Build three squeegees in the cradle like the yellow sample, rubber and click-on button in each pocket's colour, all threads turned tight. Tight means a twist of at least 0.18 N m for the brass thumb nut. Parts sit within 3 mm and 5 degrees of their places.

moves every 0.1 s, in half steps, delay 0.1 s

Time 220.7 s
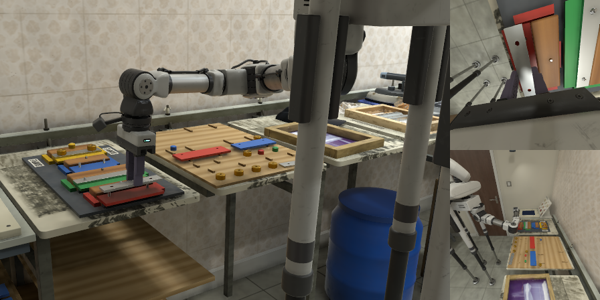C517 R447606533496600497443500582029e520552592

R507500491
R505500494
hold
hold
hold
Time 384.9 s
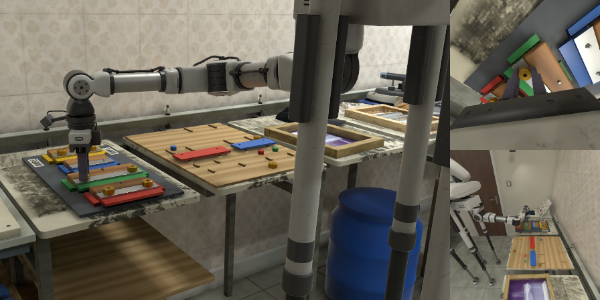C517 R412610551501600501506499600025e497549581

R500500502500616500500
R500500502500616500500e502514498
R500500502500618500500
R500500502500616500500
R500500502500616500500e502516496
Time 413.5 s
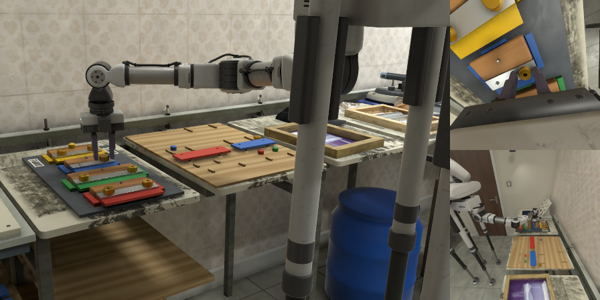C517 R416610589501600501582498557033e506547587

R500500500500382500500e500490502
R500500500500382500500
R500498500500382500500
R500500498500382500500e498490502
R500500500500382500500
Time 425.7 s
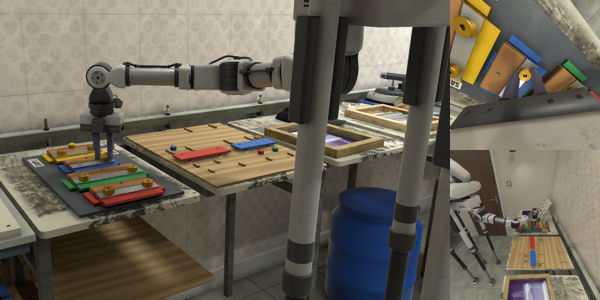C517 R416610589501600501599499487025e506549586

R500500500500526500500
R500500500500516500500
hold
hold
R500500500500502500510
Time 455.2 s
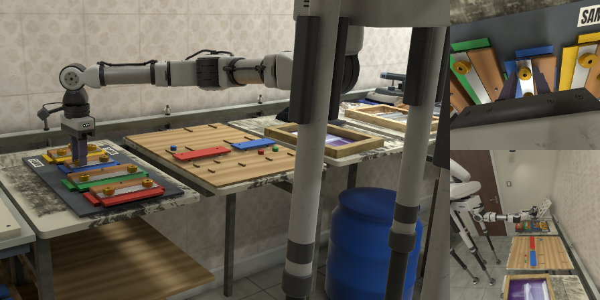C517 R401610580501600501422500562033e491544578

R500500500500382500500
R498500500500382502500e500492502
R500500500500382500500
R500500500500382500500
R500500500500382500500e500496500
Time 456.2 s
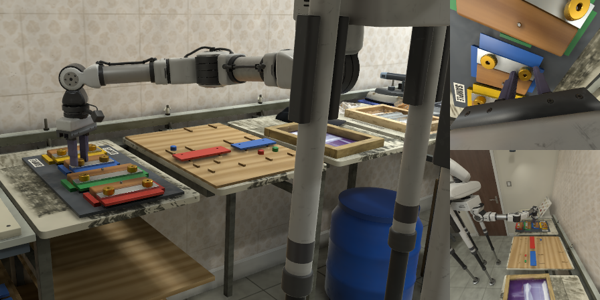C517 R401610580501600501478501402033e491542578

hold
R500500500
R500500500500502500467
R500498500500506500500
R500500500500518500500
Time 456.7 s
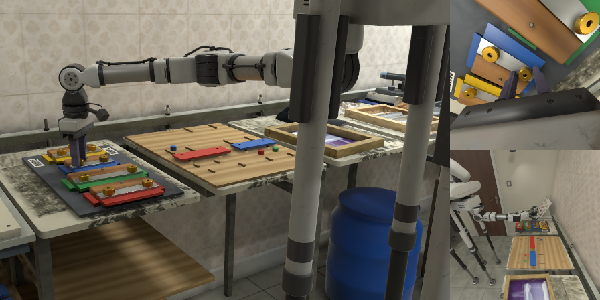C517 R401610579501600501483501402033e491542578

R500500500500554500500e502500500
R500500500500590500500
R500500500500610500500e502502500
R500500500500616500500
R500500500500616500500e504498502
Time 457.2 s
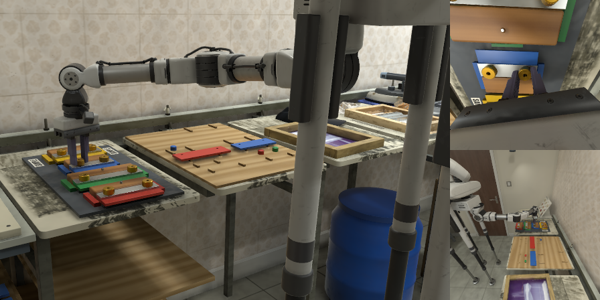C517 R401610580501600501421501439024e491543578

R500500500500616500500
R500500500500616500500
R500500500500616500500e504502500
R500500500500616500500
R500500500500616500500
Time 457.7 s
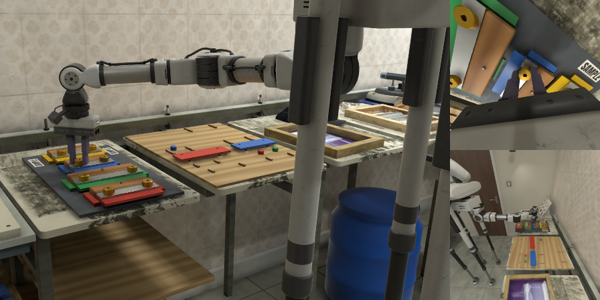C517 R401610580501600501406501535024e491543578

R500500500500616500500e500504500
R500500500500616500500
R500500500500616500500
R500500500500618500500e500502500
R500500502500616500500
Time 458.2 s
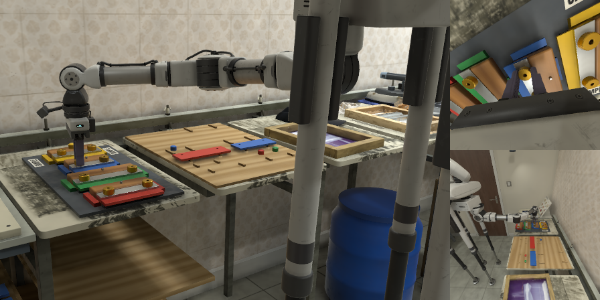C517 R401610579501600501481500598024e492545578

R500500502500616500500
R500500502500616500500e496508498
R500500502500616500500
R500500502500616500500e498502500
R500500502500616500500
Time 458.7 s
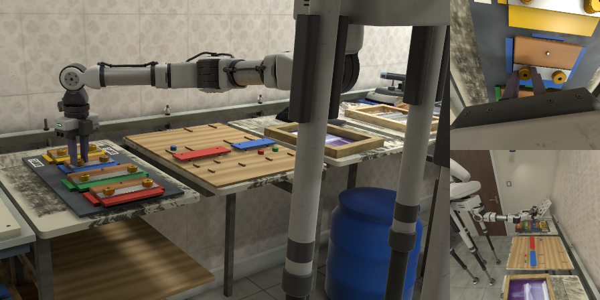C517 R401610579501600501573499568024e492546577

R500500502500618500500
R500500502500618500500e498506498
R500500502500616500500
R500500502500616500500e500506498
R500500502500616500500
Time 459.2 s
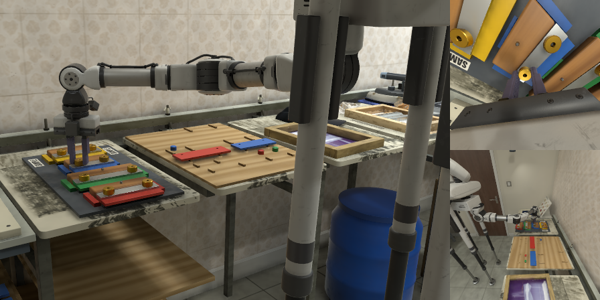C517 R401610579501600501596500473024e492548577

R500500502500616500500e502502500
R500500502500616500500
R500500502500610500510
R500500502500578500509
R500500502500532500500
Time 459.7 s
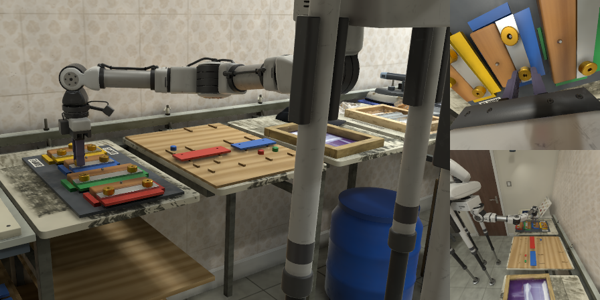C517 R401610579501600501536500407031e492550577

R500500500500466500500e500492502
R500500498500414500500
R502500500500388500500
R500500500500382500500e502490502
R500500500500382500500
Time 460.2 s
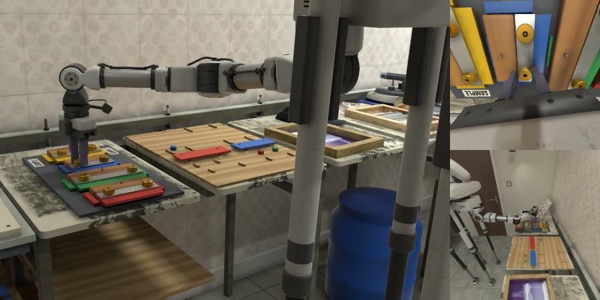C517 R401610580501600501586500449033e492549577

R500500500500382500500
R500502500498382500500e502490502
R500500500500382500500
R500498500500382500500
R500500498500382500500e498496500
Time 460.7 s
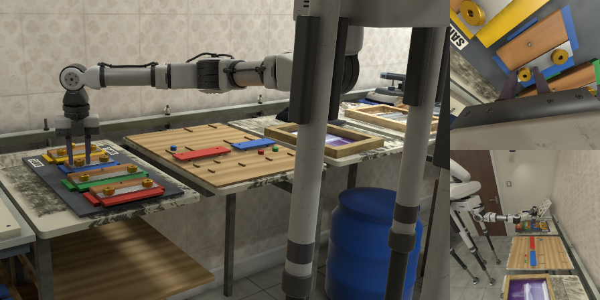C517 R401610580501600501588499548033e492547578

R500500500500382500500
R500500500500382500500e502488502
R500500500500382500500
R500500500500382500500
R500500500500382500500e500494500
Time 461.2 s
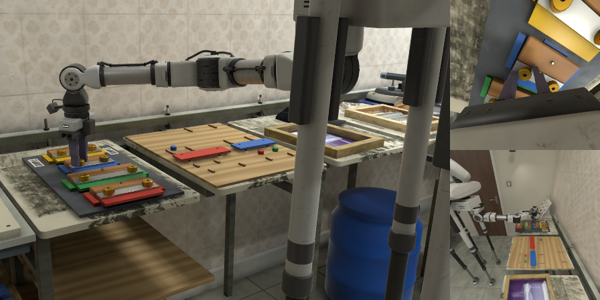C517 R401610580501600501504499600033e492545578

R500500500500382500500
R500500500500382500500
R500500500500382500500e498496500
R500500500500382500500
R500500500500382500500e500494500
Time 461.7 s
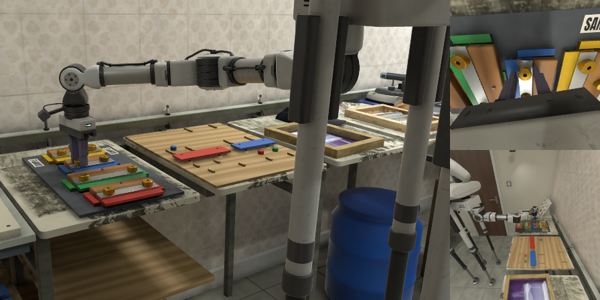C517 R401610580501600501416501554033e491544578

R500500500500382500500
R498500500500382502500e498494502
R500500500500382502500
R500500500500382500500e500494500
R500500500500384500500
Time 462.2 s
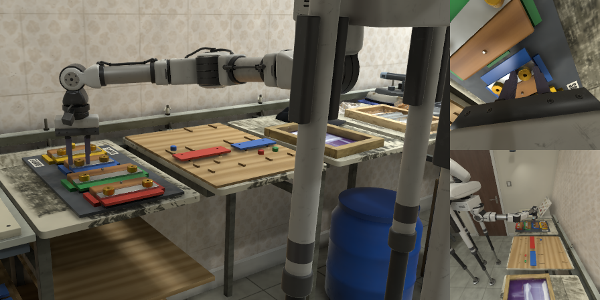C517 R401610580501600501411501455033e492543578

R500500500500382500500e496496500
R502502500500382500500
R500500500500390500500e500496500
R500500500500428500500
hold
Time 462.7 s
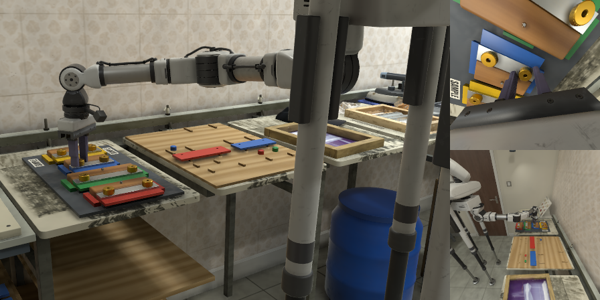C517 R401610580501600501481501402033e491542578

R500500500
hold
R500500500500502500467
R500500500500506500500
R500500500500516500500
R500500500500552500500e500500500
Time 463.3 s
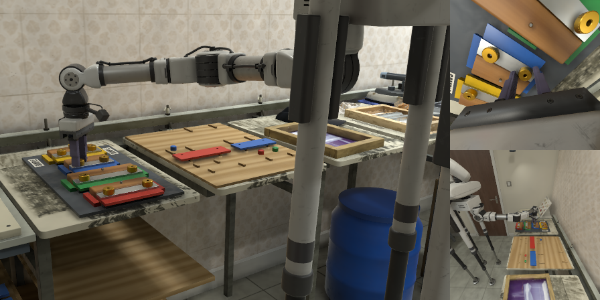C517 R401610580501600501481501402033e491542578

R500500500500590500500
R500500500500612500500e500502500
R500500500500616500500
R500500500500616500500e502498502
R500500500500616500500
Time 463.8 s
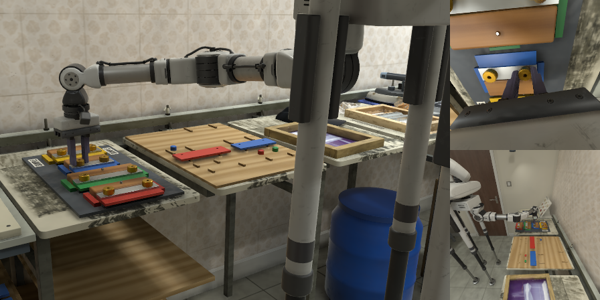C517 R401610579501600501415501448025e491543578

R500500500500616500500
R500500500500616500500e500500500
R500500500500616500500
R500500500500616500500
R500500500500616500500
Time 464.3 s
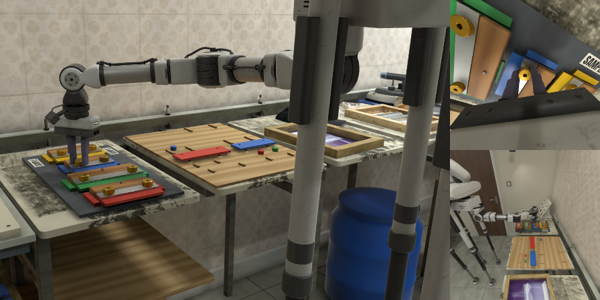C517 R401610579501600501411500545025e492544578

R500500500500616500500e500500500
R500500500500616500500
R500500502500616500500
R500500502500616500500e498508498
R500500502500616500500
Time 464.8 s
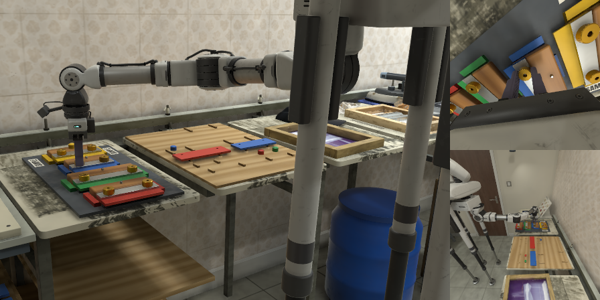C517 R401610579501600501492499600025e492545578

R500500500500616500500e500502500
R500500500500616500500
R500500502500616500500
R500500502500616500500e498506498
R500500502500616500500
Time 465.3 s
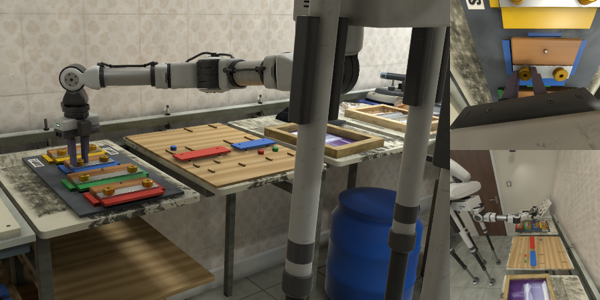C517 R401610579501600501580499560025e492547577

R500500502500616500500e502500500
R500500502500616500500
R500500502500616500500
R500500502500616500500e502508498
R500500502500616500500
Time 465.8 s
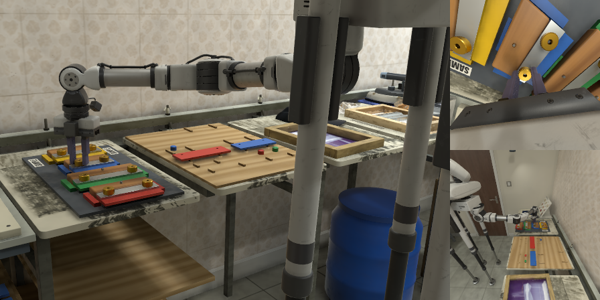C517 R401611579501600501593499463025e492548577

R500500502500616500500e498506498
R500500500500490500510
R500500500500446500508
hold
hold
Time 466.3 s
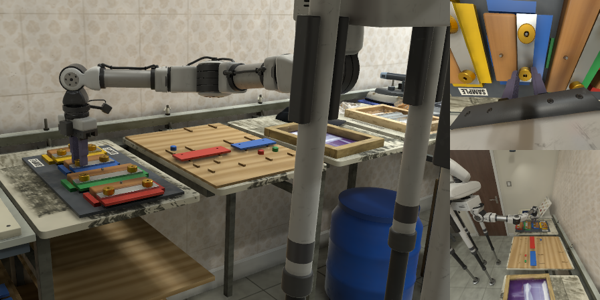C517 R402611579501600501580499440030e492549577

hold
R500500500500500500467
hold
hold
hold
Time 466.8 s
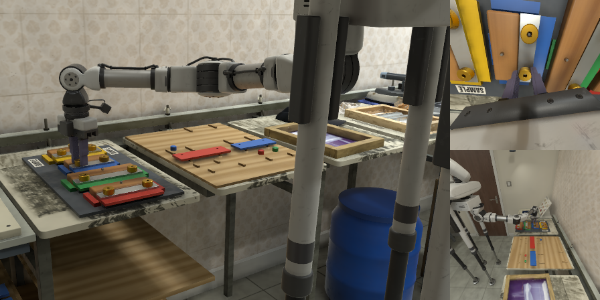C517 R402611580501600501580499440025e492549577

hold
R500500500500512500500
R500500500500530500500
R500500500500534500500
R500500500500528500500
R500500500500518500500
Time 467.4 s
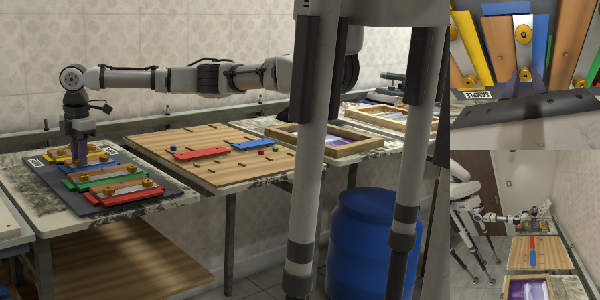C517 R402611580501600501568500427025e492550577

hold
hold
R500500500500502500510
R500500500500502500508
hold
hold
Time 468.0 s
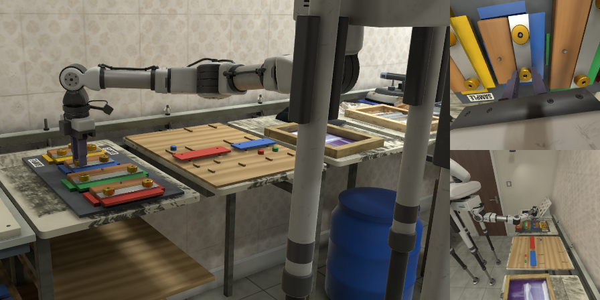C517 R402611580501600501566500425031e492550577

hold
hold
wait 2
R500480500e500484504
R502462502e503474508
R514448516
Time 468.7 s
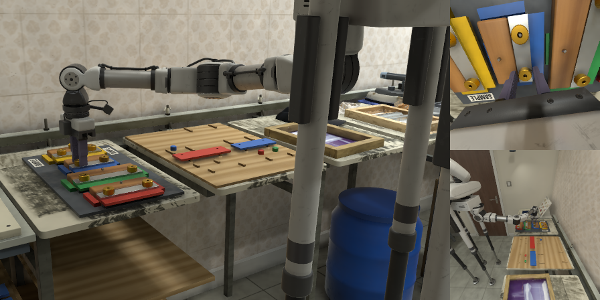C517 R401608580501600501565500424033e492547577

R531454530
R552464554
R571478570
R579490581500500500500e575496547
R581496584e578498541
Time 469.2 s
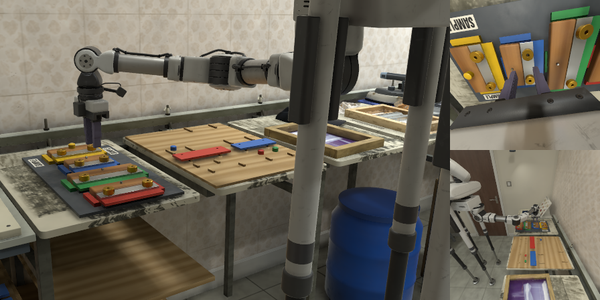C517 R413599591501600500565500424033e505545587

R583500584e576498537
R583502584
R583500584
R581498584502500500500
R581500584e570498518
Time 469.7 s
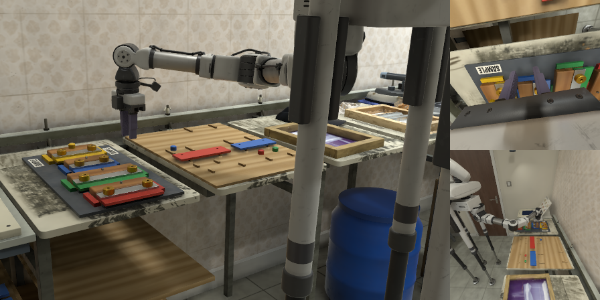C517 R434599613501600500565500424033e525546594

R581502584e565492515
R581504584e557492512
R578512579
R565526566
R549536550
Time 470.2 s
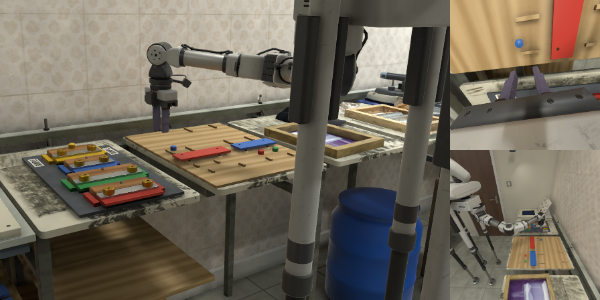C517 R455601633501600501565500424033e539546597

R529536529
R513528513
R504518502
R500508500
hold
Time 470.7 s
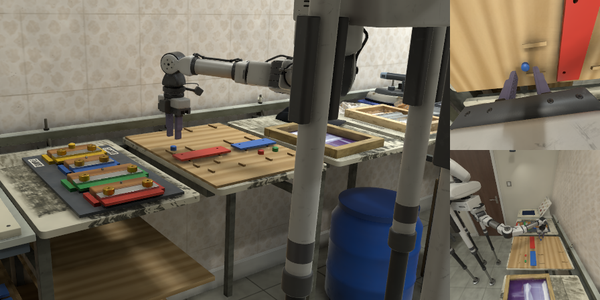C517 R460608639501600501565500424033e541549597

hold
hold
R498514500
R496530498
R498536498e496512498
R500530498e500508498
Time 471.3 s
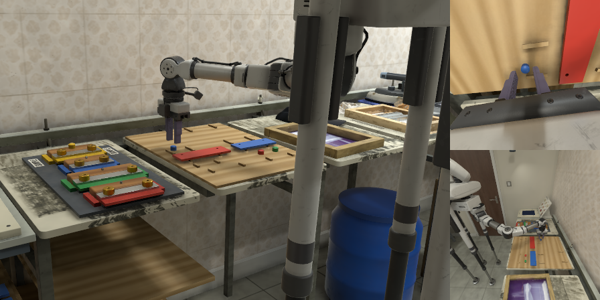C517 R460613638501600501566500424033e540551596

R500522500e500506498
R498520500
hold
R500504500
hold
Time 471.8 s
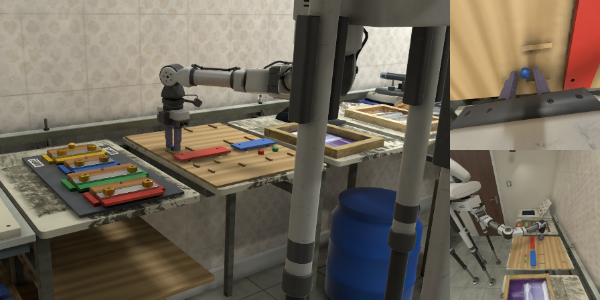C517 R460616638501600501566500424033e540553596

R500500500500502500467
R500502500
hold
hold
hold
hold
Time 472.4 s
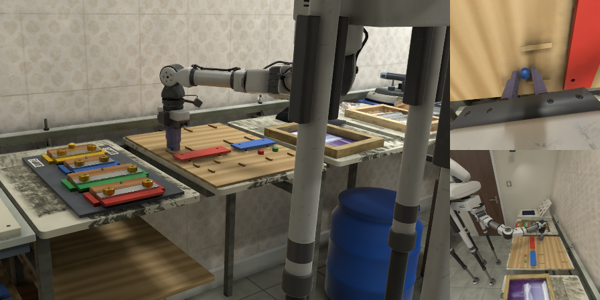C517 R460616638501600501565500424019e540553596

hold
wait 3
R500480500
R498456498
R489434491
R474426479
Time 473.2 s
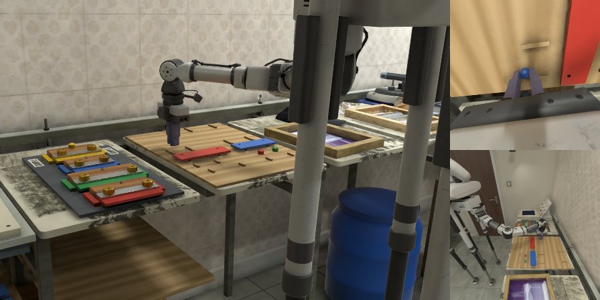C517 R459609638501600501565500424019e540550596

R452438460e470466503
R432456446e452472499
R417478434e441486491
R409490429e431496486
R408498427e426498482
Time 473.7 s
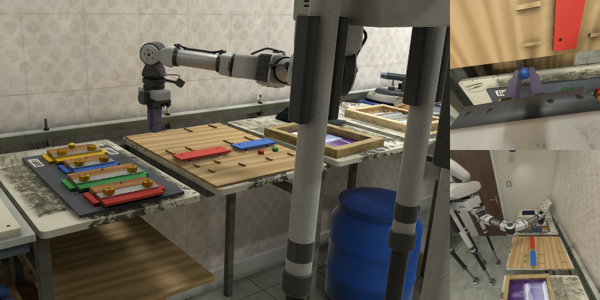C517 R442599624501600501565500424019e527545595

R408500427e424496477
R408500427e419494473
R408502427e419496467
R408502427500498502500e416496462
R411504430e418494459
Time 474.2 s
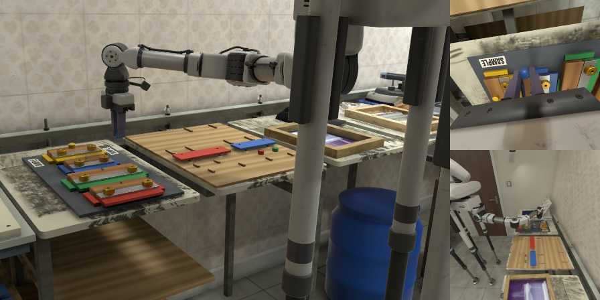C517 R416599604501600501565500424019e507543588

R421508437
R433512448500500500500
R457516467
R478518481
R493514493
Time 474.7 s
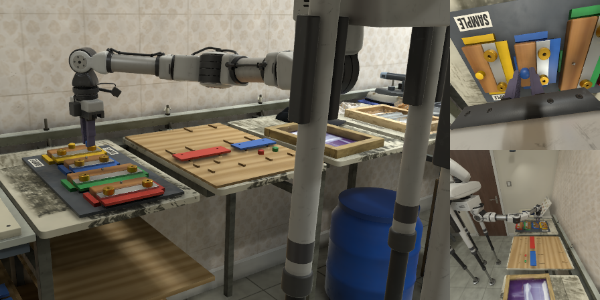C517 R404602594501600501565500424019e493544579

R496506498
hold
hold
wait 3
R496514498
R494528495498502500500
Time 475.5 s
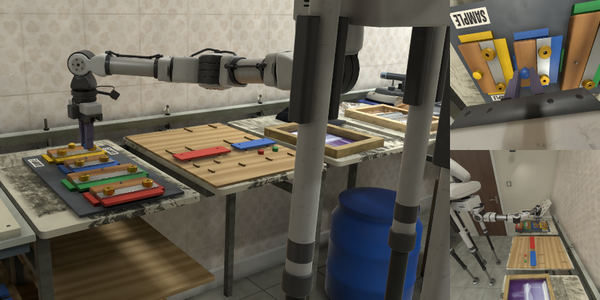C517 R403603594501600501565500424019e492545578

R494532495
R498522498
R498516500
R500514500
R500516500
